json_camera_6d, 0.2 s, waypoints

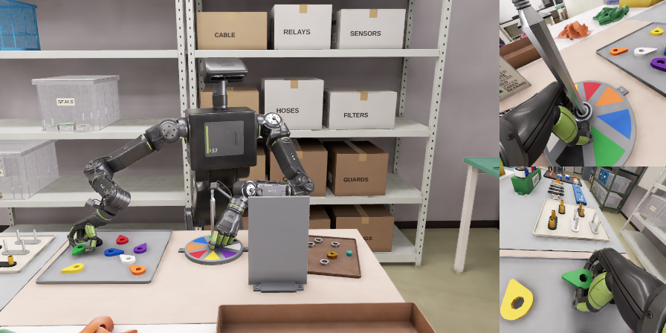R -571 284 1359, -17 98 -8, -91 -12 41, 23, tips 17 20 107, 17 72 108, 6 45 63, -10 43 56, -22 42 51. L -123 273 1379, -37 88 30, 18 -25 95, 24, tips 16 -20 107, 17 -73 108, 6 -45 63, -10 -43 56, -22 -42 50. Base. Camera 642, 0 -96 -26
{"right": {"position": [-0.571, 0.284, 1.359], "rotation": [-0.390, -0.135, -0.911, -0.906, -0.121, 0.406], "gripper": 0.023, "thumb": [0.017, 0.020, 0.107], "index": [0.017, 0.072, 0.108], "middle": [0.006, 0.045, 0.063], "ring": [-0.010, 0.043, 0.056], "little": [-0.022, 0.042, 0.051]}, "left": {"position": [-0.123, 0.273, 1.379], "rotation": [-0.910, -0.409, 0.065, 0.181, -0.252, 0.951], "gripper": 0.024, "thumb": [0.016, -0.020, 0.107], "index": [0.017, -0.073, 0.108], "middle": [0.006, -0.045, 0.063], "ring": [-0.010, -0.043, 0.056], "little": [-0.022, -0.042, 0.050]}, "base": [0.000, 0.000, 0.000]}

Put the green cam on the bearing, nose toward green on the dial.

{"right": {"position": [-0.557, 0.263, 1.354], "rotation": [-0.288, -0.124, -0.950, -0.949, -0.092, 0.300], "gripper": 0.008, "thumb": [0.016, 0.025, 0.106], "index": [0.017, 0.066, 0.106], "middle": [0.006, 0.045, 0.062], "ring": [-0.010, 0.043, 0.055], "little": [-0.021, 0.042, 0.051]}, "left": {"position": [-0.123, 0.270, 1.378], "rotation": [-0.910, -0.409, 0.064, 0.181, -0.252, 0.951], "gripper": 0.029, "thumb": [0.014, -0.015, 0.107], "index": [0.016, -0.078, 0.108], "middle": [0.006, -0.044, 0.064], "ring": [-0.010, -0.042, 0.057], "little": [-0.021, -0.041, 0.051]}, "base": [0.000, 0.000, 0.000]}
